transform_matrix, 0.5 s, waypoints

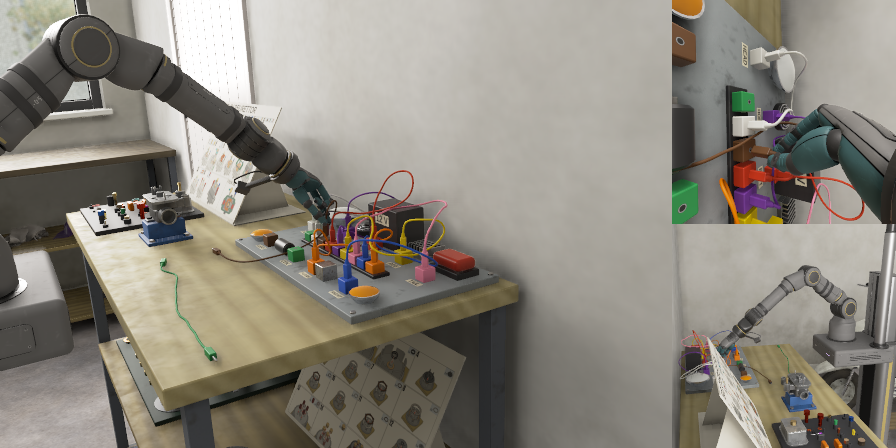R 658 89 76, 27 -42 -87, 85 53 0, 0, tips 13 32 105, 13 47 106, 5 37 62. Base. Camera 137 -942 378, 45 85 -26, 87 -48 -6
matrix: -0.459 0.847 0.269 0.658 0.735 0.532 -0.421 0.089 -0.499 0.004 -0.866 0.076; gripper: 0.000; thumb: 0.013 0.032 0.105; index: 0.013 0.047 0.106; middle: 0.005 0.037 0.062
base: 0.000 0.000 0.000

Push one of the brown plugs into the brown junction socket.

matrix: -0.460 0.847 0.268 0.659 0.735 0.532 -0.420 0.088 -0.499 0.004 -0.867 0.075; thumb: 0.015 0.054 0.096; index: 0.018 0.025 0.097; middle: 0.005 0.037 0.058
